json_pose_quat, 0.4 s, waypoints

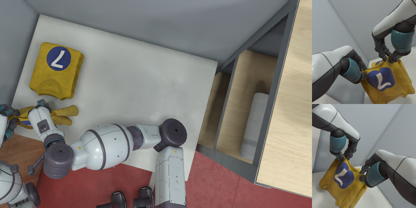R 636 142 1074, 29 13 -95, 91 27 31, 1, tips 26 48 152, 33 70 154, 6 70 153. L 643 255 1074, 31 -10 -94, -94 10 -32, 2, tips 17 -49 151, 28 -71 154, 5 -73 155. Base. Camera 526 -243 2134, 8 -2 -100, -16 -99 0
{"right": {"position": [0.636, 0.142, 1.074], "rotation": [0.075, 0.589, 0.792, 0.141], "gripper": 0.001, "thumb": [0.026, 0.048, 0.152], "index": [0.033, 0.070, 0.154], "middle": [0.006, 0.070, 0.153]}, "left": {"position": [0.643, 0.255, 1.074], "rotation": [0.085, -0.656, 0.736, -0.143], "gripper": 0.002, "thumb": [0.017, -0.049, 0.151], "index": [0.028, -0.071, 0.154], "middle": [0.005, -0.073, 0.155]}, "base": [0.000, 0.000, 0.000]}

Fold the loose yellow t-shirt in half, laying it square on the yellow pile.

{"right": {"position": [0.636, 0.143, 1.074], "rotation": [0.076, 0.592, 0.790, 0.141], "gripper": 0.000, "thumb": [0.025, 0.078, 0.139], "index": [0.029, 0.049, 0.145], "middle": [0.007, 0.061, 0.149]}, "left": {"position": [0.645, 0.256, 1.074], "rotation": [0.084, -0.653, 0.739, -0.143], "gripper": 0.000, "thumb": [0.026, -0.079, 0.138], "index": [0.029, -0.050, 0.145], "middle": [0.006, -0.060, 0.149]}}
